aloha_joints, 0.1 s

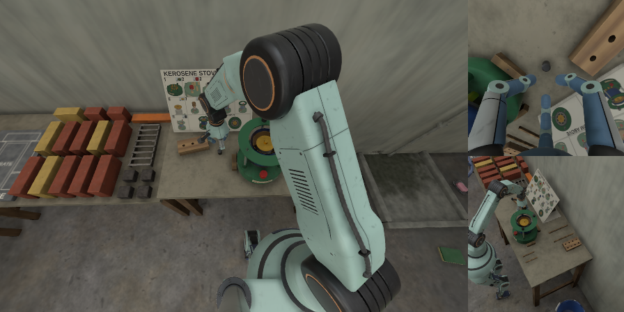R joints -31 40 95 -6 39 17, 448 276 97, 1 0 -100, 95 32 0, 37, tips 0 -27 147, 23 13 147, -23 13 147. Torso joints 294. Base. Head 0 62. Camera 35 210 747, 46 0 -89, 0 -100 0
[-0.537, 0.704, 1.663, -0.099, 0.674, 0.290, 0.26, 0.000, -0.027, 0.147, 0.023, 0.013, 0.147, -0.023, 0.013, 0.147, 0.294, 0.000, 0.000, 0.000, 0.001, 1.088]

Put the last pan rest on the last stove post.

[-0.540, 0.776, 1.651, -0.108, 0.615, 0.296, 0.26, 0.000, -0.027, 0.147, 0.022, 0.013, 0.147, -0.023, 0.013, 0.147, 0.294, 0.000, 0.000, 0.000, -0.001, 1.085]
